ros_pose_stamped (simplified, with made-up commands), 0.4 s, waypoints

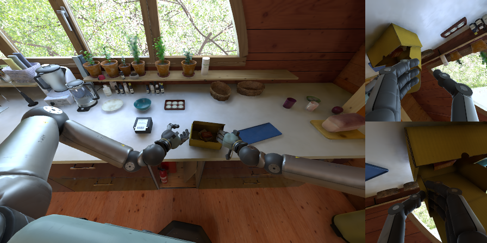R 618 -138 122, 84 29 -46, -22 95 20, 0, tips 0 -9 144, 23 7 146, 0 6 147, -23 7 147. L 556 92 172, 89 -25 -38, 43 76 49, 29, tips 0 24 145, 23 -23 146, 0 -23 147, -23 -23 147. Base. Head 9 45. Camera 135 12 666, 70 11 -71, 16 -99 0
right_pose: {position: {x: 0.6178, y: -0.1384, z: 0.1215}, orientation: {x: -0.044, y: 0.853, z: 0.143, w: 0.500}}
right_gripper: {position: 0.0000}
right_thumb: {thumb_x: 0.0000, thumb_y: -0.0088, thumb_z: 0.1438}
right_index: {index_x: 0.0230, index_y: 0.0065, index_z: 0.1463}
right_middle: {middle_x: 0.0000, middle_y: 0.0065, middle_z: 0.1467}
right_ring: {ring_x: -0.0230, ring_y: 0.0068, ring_z: 0.1472}
left_pose: {position: {x: 0.5560, y: 0.0922, z: 0.1725}, orientation: {x: 0.340, y: 0.759, z: 0.078, w: 0.550}}
left_gripper: {position: 0.0292}
left_thumb: {thumb_x: 0.0000, thumb_y: 0.0242, thumb_z: 0.1449}
left_index: {index_x: 0.0230, index_y: -0.0229, index_z: 0.1464}
left_middle: {middle_x: 0.0000, middle_y: -0.0227, middle_z: 0.1469}
left_ring: {ring_x: -0.0230, ring_y: -0.0227, ring_z: 0.1466}
base: {forward: 0.0000, left: 0.0000, turn_left: 0.000}
head: {pan: 0.158, tilt: 0.782}

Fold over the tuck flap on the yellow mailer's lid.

right_pose: {position: {x: 0.6185, y: -0.1380, z: 0.1213}, orientation: {x: -0.044, y: 0.853, z: 0.144, w: 0.500}}
right_thumb: {thumb_x: 0.0000, thumb_y: 0.0002, thumb_z: 0.1398}
right_index: {index_x: 0.0230, index_y: 0.0005, index_z: 0.1433}
right_middle: {middle_x: 0.0000, middle_y: -0.0005, middle_z: 0.1437}
right_ring: {ring_x: -0.0230, ring_y: 0.0000, ring_z: 0.1436}
left_pose: {position: {x: 0.5505, y: 0.0885, z: 0.1771}, orientation: {x: 0.433, y: 0.675, z: 0.173, w: 0.572}}
left_gripper: {position: 0.0299}
left_thumb: {thumb_x: 0.0000, thumb_y: 0.0249, thumb_z: 0.1446}
left_index: {index_x: 0.0230, index_y: -0.0225, index_z: 0.1463}
left_middle: {middle_x: 0.0000, middle_y: -0.0228, middle_z: 0.1469}
left_ring: {ring_x: -0.0230, ring_y: -0.0228, ring_z: 0.1465}
base: {forward: 0.0002, left: -0.0002, turn_left: 0.000}
